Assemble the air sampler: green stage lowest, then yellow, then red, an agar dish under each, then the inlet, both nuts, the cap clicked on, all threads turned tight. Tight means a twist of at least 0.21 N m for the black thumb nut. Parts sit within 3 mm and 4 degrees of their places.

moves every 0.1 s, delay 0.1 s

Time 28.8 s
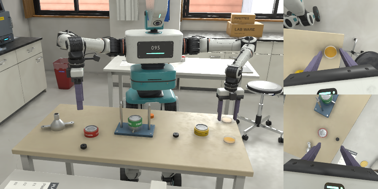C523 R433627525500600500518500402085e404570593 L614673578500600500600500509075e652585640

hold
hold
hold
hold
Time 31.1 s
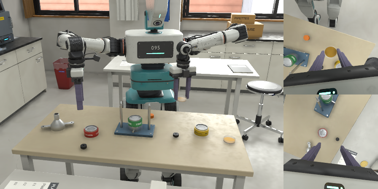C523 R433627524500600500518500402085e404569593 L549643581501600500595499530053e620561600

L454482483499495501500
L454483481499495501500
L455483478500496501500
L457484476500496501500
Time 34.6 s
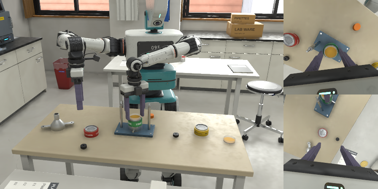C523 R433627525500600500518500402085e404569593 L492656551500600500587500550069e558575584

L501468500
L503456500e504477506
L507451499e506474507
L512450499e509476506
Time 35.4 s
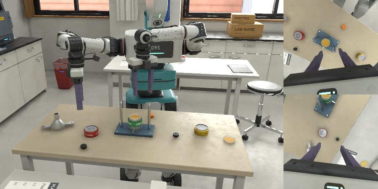C523 R432627525500600500518500402085e404569593 L504623550500600500587500550069e567558588

L550507497501500500522e547498502
L549515498
L547519498
L546523497
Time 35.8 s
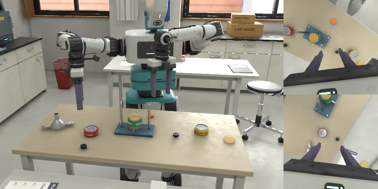C523 R433627525500600500518500402085e404570593 L525626549499600500587501550069e587557588

L545526497
L544527498e535510508
L544527498
L544527497
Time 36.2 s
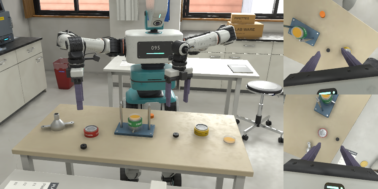C523 R433627524500600500518500402085e404570593 L545638548500600500587500550091e604562591

L543529497
L542530498
L540530498e524513511
L536529498
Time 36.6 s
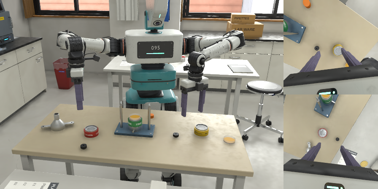C523 R433627524500600500518500402085e404570593 L563650547499600500587500550091e618569595

L528527498
L517523499
L509516499
L503508500
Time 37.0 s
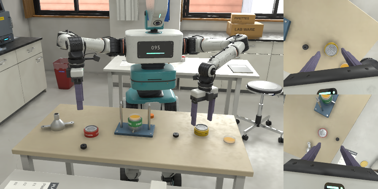C523 R433627524500600500518500402085e404569593 L574661547500600501587500550091e624575599

hold
hold
hold
L499508500
L499517500
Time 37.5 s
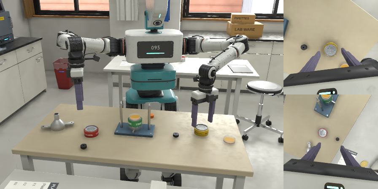C523 R433627525500600500518500402085e404569593 L574662547500600500587500550091e625576599

L500521500
L500518500499500500500
L500513500
L500509500e498502498
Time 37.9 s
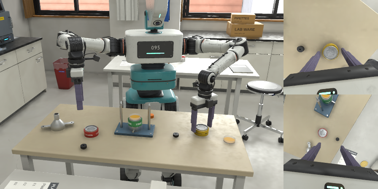C523 R433627524500600500518500402085e404569593 L574670547500600500587500550091e624579598

L500505499e498498499
hold
L500500500
L500500501500500500473
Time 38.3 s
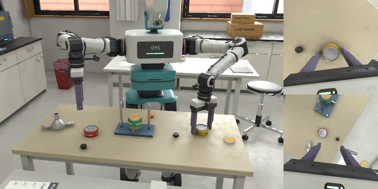C523 R432627525500600500518500402085e404570593 L574673547500600500587500550091e624580597

hold
hold
hold
hold
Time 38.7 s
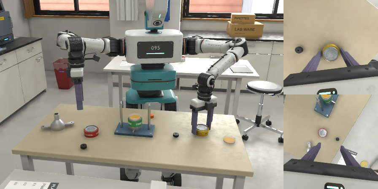C523 R433627524500600500518500402085e404570593 L574673547500600500587500550072e624580597

hold
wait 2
L499487500
L496473500
L487462500
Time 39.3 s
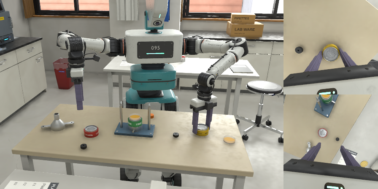C523 R433627524500600500518500402085e404570593 L574671547500600500587500550071e624579597

L477458502
L468458502
L463463502e476479490
L460467502e472480489
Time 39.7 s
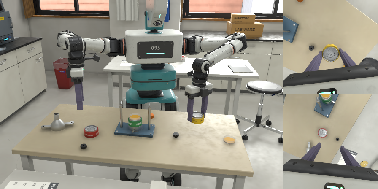C523 R433627525500600500518500402085e404570593 L565654547500600499587500550071e620572596

L459469502e471483489
L457471502e470486490
L456472502e467486491
L455473503
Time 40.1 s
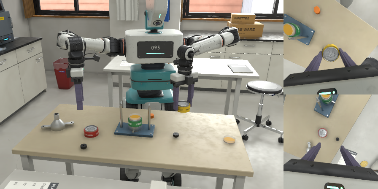C523 R433627524500600500518500402085e404569593 L547640548500600500587500550071e607564592

L454474503
L454477503
L453479502
L451482502e455492498
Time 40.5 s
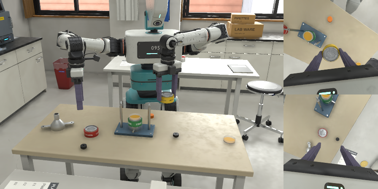C523 R433627525500600500518500402085e404570593 L527629549500600500587500550071e591559588

L450487503e453494500
L450498503e453502500
L452510502e455510500
L461525501e464516498
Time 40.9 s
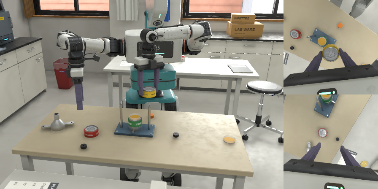C523 R433627525500600500518500402085e404570593 L505624550500600500587500550071e570558588

L472538501e476519497
L484544500
L493542500
L498534500
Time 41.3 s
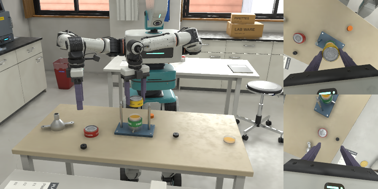C523 R433627525500600500518500402085e404570593 L492638551500600500587500550071e558566586

L500524500
L500512500
L500504500
hold
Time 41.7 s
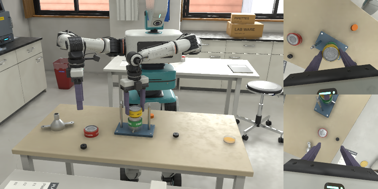C523 R433627524500600500518500402085e404570593 L491649551500600500587500550071e558572585

hold
hold
L501501500
L501503500
L500505500
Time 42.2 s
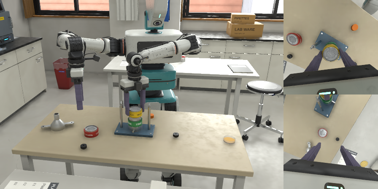C523 R433627525500600500518500402085e404570593 L492650551500600500587500550071e558572585

L500505500
L500505501
L500506501
L500506500
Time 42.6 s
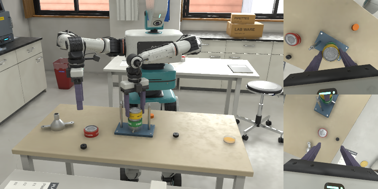C523 R433627524500600500518500402085e404570593 L492652551500600500587500550071e558573584

L500505500
L500505500
L500505500
L500505500
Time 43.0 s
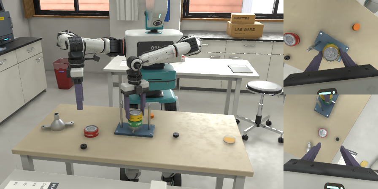C523 R433627525500600500518500402085e404570593 L492655551500600500587500550071e558574584

hold
hold
L500501500500500500514
hold
hold
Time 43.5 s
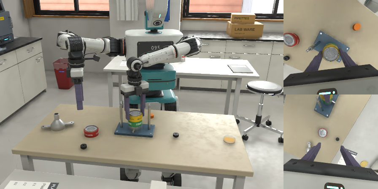C523 R433627525500600500518500402085e404570593 L492656551500600500587500550071e558575584

hold
L500496500
L500484500e498489502
L500470500
